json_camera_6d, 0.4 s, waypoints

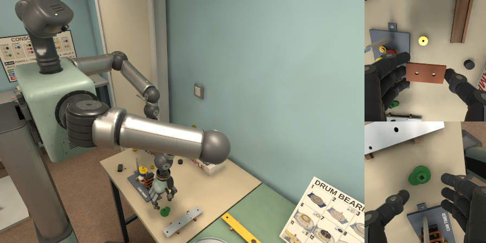R -88 360 1038, -5 86 50, -89 18 -41, 48, tips 0 -33 145, 23 32 147, 0 32 146, -23 32 147. L -156 144 1248, -2 86 52, 77 -32 55, 54, tips 0 37 145, 23 -31 146, 0 -35 147, -23 -31 146. Base. Camera 939, 0 -85 -53
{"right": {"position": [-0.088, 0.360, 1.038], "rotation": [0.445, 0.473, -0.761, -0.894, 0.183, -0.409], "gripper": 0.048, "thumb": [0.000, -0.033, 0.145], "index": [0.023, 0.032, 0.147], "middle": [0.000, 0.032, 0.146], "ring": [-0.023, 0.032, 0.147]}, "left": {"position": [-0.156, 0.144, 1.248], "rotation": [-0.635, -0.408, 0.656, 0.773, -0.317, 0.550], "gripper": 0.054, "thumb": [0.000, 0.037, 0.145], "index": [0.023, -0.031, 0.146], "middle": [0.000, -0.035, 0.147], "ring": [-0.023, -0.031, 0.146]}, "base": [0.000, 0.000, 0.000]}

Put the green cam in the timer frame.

{"right": {"position": [-0.086, 0.384, 1.048], "rotation": [0.442, 0.474, -0.761, -0.895, 0.182, -0.406], "gripper": 0.048, "thumb": [0.000, -0.034, 0.145], "index": [0.023, 0.032, 0.146], "middle": [0.000, 0.032, 0.146], "ring": [-0.023, 0.031, 0.147]}, "left": {"position": [-0.166, 0.188, 1.157], "rotation": [-0.647, -0.403, 0.648, 0.763, -0.319, 0.563], "gripper": 0.041, "thumb": [0.000, 0.032, 0.144], "index": [0.023, -0.030, 0.146], "middle": [0.000, -0.030, 0.146], "ring": [-0.023, -0.031, 0.146]}, "base": [-0.001, 0.000, 0.000]}
